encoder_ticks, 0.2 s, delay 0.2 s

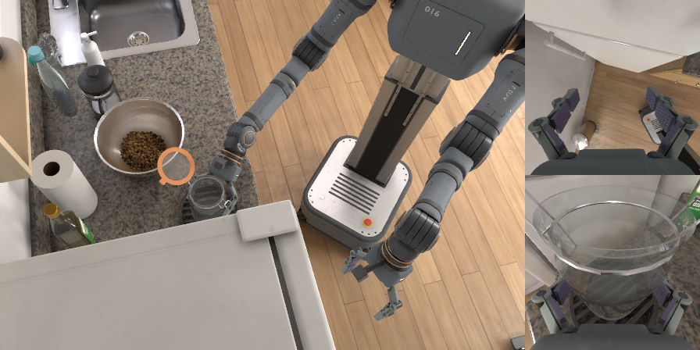R joints 13 17 69 49 -18 -35, 691 -332 997, 92 7 -39, 7 -100 -1, 102. L joints 66 -8 50 -3 -92 -24, 749 125 1241, 40 -6 -91, -47 -87 -15, 106. Torso joints 905. Camera 1063 14 2269, -39 -19 -90, -52 85 4
2196,2243,2830,2605,1841,1654,102,2798,1953,2622,2016,999,1775,106,905

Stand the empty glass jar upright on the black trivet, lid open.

2190,2244,2833,2612,1843,1650,106,2799,1953,2619,2016,1001,1775,106,905
